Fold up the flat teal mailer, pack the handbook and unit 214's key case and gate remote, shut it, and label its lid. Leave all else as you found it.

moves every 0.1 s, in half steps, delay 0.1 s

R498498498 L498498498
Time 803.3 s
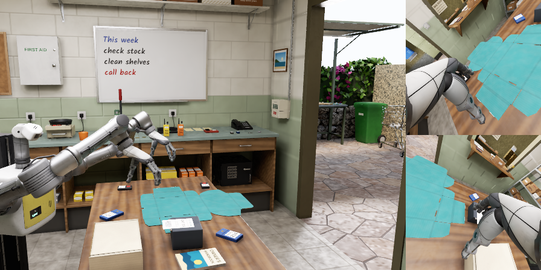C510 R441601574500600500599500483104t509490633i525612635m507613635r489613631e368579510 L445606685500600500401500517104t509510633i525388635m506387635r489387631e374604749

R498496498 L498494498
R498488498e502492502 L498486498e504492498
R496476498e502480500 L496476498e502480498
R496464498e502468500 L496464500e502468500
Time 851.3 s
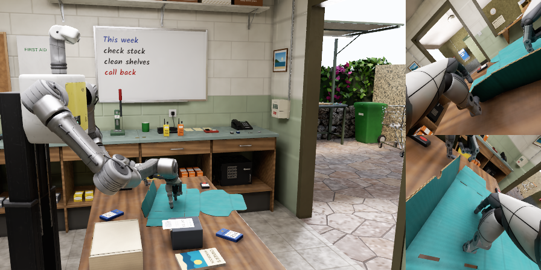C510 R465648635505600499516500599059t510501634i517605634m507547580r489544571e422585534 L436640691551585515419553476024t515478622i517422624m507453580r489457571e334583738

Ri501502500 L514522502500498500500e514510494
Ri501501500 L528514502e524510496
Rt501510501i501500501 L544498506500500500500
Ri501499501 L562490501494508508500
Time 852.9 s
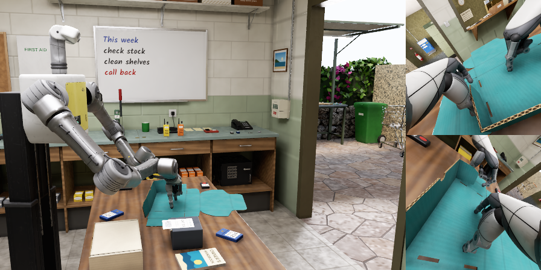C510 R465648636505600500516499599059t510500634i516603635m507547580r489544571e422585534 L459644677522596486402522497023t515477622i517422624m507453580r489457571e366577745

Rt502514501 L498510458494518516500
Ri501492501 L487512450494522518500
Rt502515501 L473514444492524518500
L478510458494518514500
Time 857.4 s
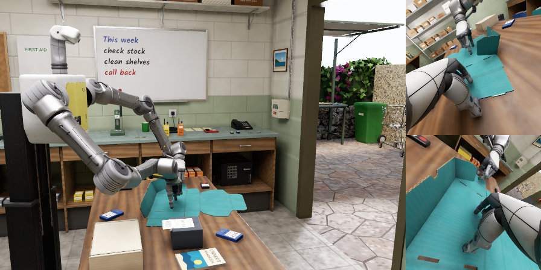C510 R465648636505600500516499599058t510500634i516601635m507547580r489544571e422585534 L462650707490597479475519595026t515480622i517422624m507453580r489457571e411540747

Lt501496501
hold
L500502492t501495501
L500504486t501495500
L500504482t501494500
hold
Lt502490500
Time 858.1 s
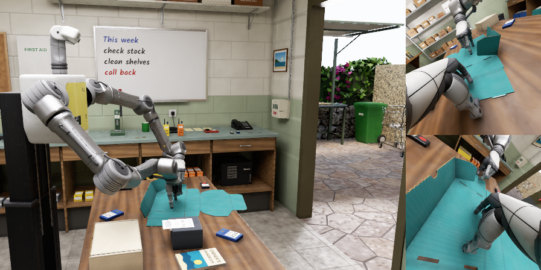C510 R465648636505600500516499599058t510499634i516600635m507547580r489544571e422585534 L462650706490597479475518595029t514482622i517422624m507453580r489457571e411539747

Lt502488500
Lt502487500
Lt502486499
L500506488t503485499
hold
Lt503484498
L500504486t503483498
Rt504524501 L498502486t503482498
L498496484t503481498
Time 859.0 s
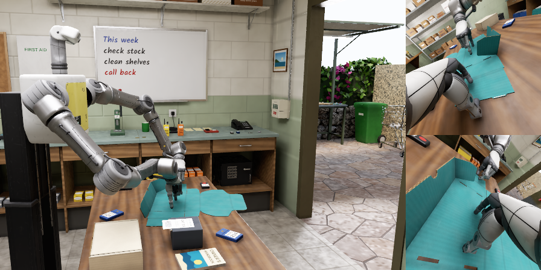C510 R465648636505600500516499599058t510499634i516600635m507547580r489544571e422585533 L462650706490597479475518595029t514482623i517422624m507453580r489457571e411539747

L498486482t503480497
L498476480
Ri502486502 L498468476t504478495
Rt504525501 L500462470t504477495
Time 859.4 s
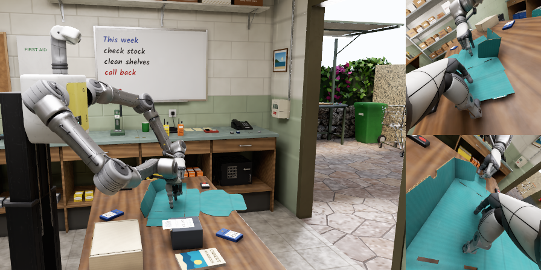C510 R465648636505600500516499599059t510499634i516600635m507547580r489544571e421585533 L462646706491597479476518595029t514483624i517422624m507453580r489457571e410537748

L500460464t505476494
L500460458t505475494
Ri502486501 L498462456t505474493
L498470460t505474494
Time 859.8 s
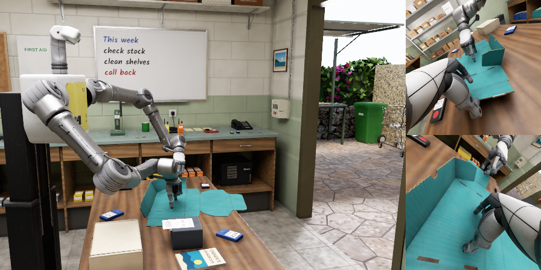C510 R465647636505600501516499599058t510500634i516600636m507547580r489544571e421585533 L462637702491598480475517595026t515479621i517422624m507453580r489457571e409530750

L500490472
Lt500501502
Lt497516505
Ri501485500 L500498502t496519505
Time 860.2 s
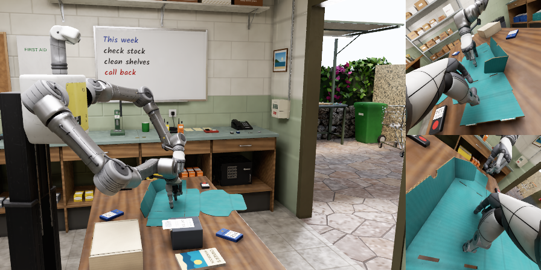C510 R465647635505600500516499599057t510501634i517601636m507547580r489544571e422585534 L462635697490597478476519595006t518460618i517422624m507453580r489457571e410528750

hold
Lt499507501
Ri501485501
L500498500
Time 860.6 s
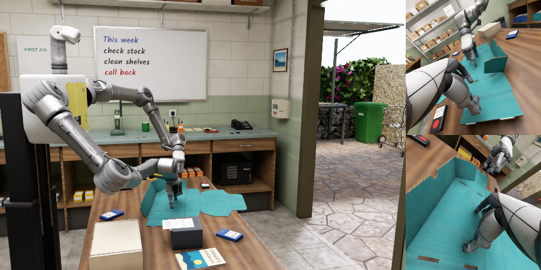C510 R465648636505600500516500599058t510500634i516601635m507547580r489544571e422585534 L461634697490597478475519595023t515476622i517422624m507453580r489457571e409528750

hold
Ri502484501 L502500500
Rt504523500
hold
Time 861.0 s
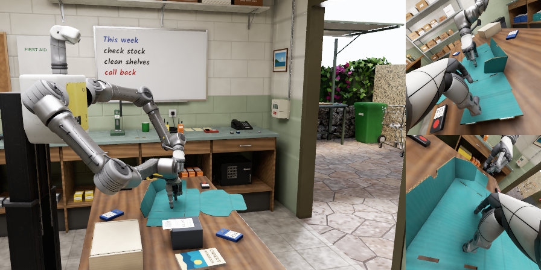C510 R465648636505600500516500599058t510500634i516601635m507547580r489544571e422585534 L461634698490597478475519595024t515477622i517422624m507453580r489457571e409527751

L498506514498508494500
Ri501484502 L494514530496518486500
L492522542494524482500
L494524542494524482500
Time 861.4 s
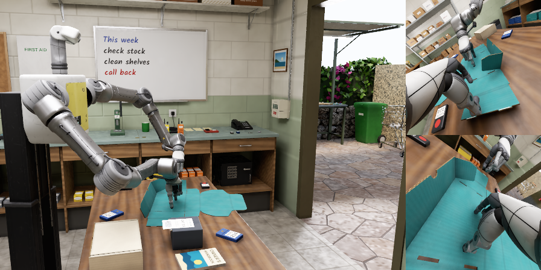C510 R465648636505600500516499599058t510500634i516601635m507547580r489544571e422585534 L461636702495597477485522596024t515477622i517422624m507453580r489457571e408529751

Ri501484501 L496538538496518486500
L498554534498512492500
L498554520500506496500
L500540502
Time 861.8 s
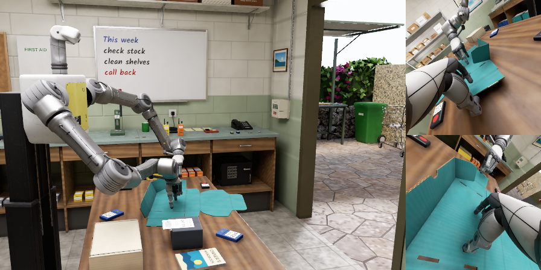C510 R465647636505600500516499599058t510500634i516601636m507547580r489544571e422585534 L460645710500597474498526597024t515477622i517422624m507453580r489457571e407537749

Rt504524500 L502522478
L502506460e514496492
Ri502484501 L502484454500500500500e508482500
Rt504525501 L502462462e502468508
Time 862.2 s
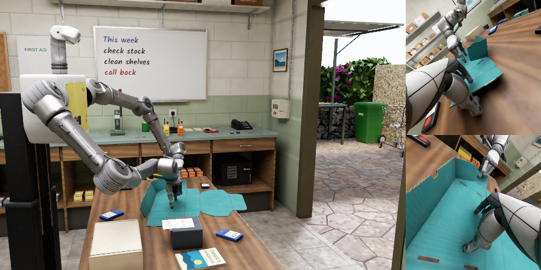C510 R465648636505600500516499599058t510500634i516601636m507547580r489544571e422585533 L460648705501597474499526597024t515477622i517422624m507453580r489457571e409541747

L500442464
L502428462
L501424448
L501428436
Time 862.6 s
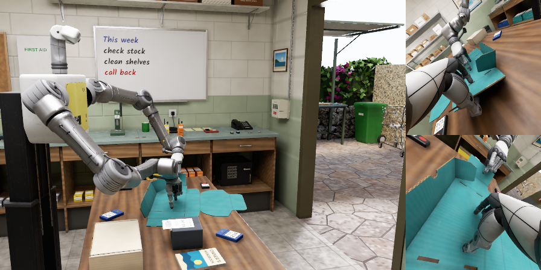C510 R465647636505600500516499599058t510500634i516600636m507547580r489544571e421585534 L460636697501597475499526597024t515478622i517422624m507453580r489457571e409532750

L501436424
L501444414
L501458406t500498500
L501470402
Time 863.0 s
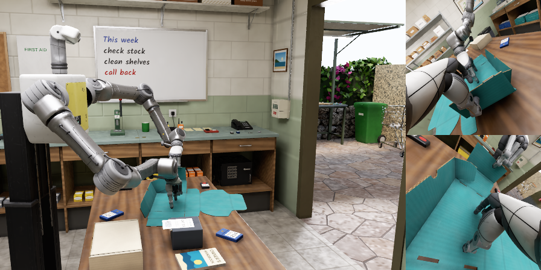C510 R465647636505600500516499599058t510500634i516601636m507547580r489544571e422585534 L461623681501597475499525597025t515479622i517422624m507453580r489457571e410523751

L501482418
Rt504526500 L501488442t500497500
L502498454
L500508456
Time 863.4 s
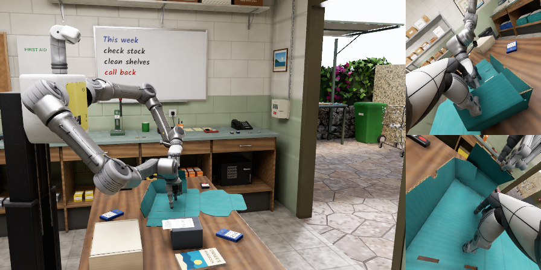C510 R465647636505600500516499599058t510500634i516601636m507547580r489544571e422585534 L461619665501597474499526597024t515477622i517422624m507453580r489457571e415523747

L500512468
Lt500499499
hold
hold
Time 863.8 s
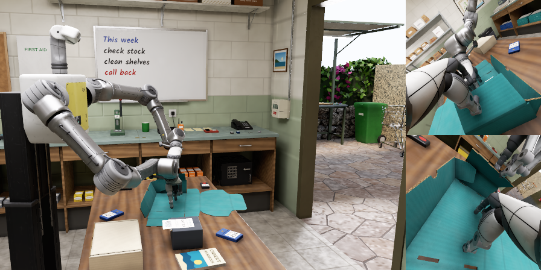C510 R465647636505600500516499599058t510500634i516601635m507547580r489544571e422585534 L461621660501597474499526597022t515476622i517422624m507453580r489457571e418525745

hold
L502500498t500501500
L502502498
hold
L502502498t500501501
hold
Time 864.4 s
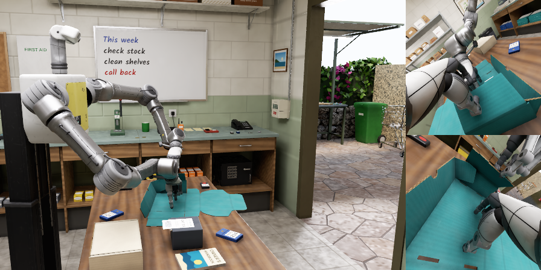C510 R465647636505600500516499599058t510500634i516601635m507547580r489544571e422585534 L461621660501597474499526597023t515477621i517422624m507453580r489457571e417525745

hold
L508500542e492486508
L515498582e478480518
L529508600
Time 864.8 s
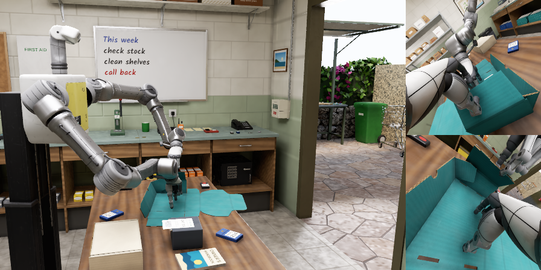C510 R465647636505600500516499599058t510500634i516601635m507547580r489544571e422585534 L462621666501597474499526597024t515477622i517422624m507453580r489457571e417524746

L541522594
Rt504525500 L559532581
L571534565
L586530541
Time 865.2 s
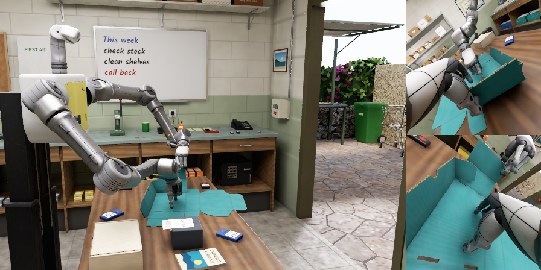C510 R465647636505600500516499599058t510500634i516601635m507547580r489544571e421585534 L471625684501596473499527596024t515478622i517422624m507453580r489457571e415525747

L592528521502498502500
Ri501483500 L572526507504490508500
L544526502506480514500
L522526502508474518500
